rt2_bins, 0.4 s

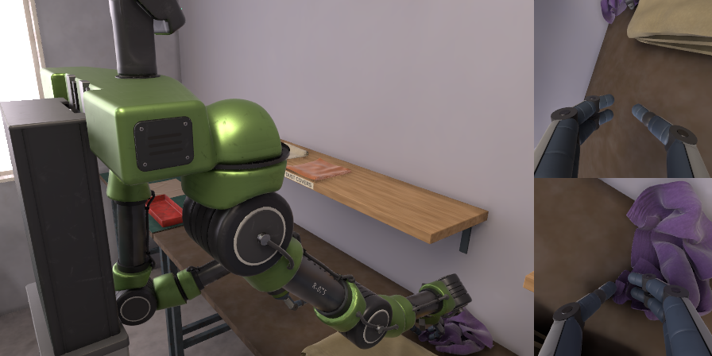R 746 -116 801, 47 15 -87, 57 -81 17, 17, tips 0 -18 146, 12 16 147, -12 18 148. L 506 126 883, 81 -2 -59, -57 -31 -77, 24, tips 0 21 146, 12 -20 146, -12 -20 146. Base. Camera -175 -680 1607, 53 78 -33, 83 -56 0

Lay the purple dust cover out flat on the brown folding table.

0 128 130 128 126 128 128 255 128 134 125 128 124 126 128 124 126 128 128 128 128 128 128 206 128 128 128 128 128 128 128 128 128 128 128 128
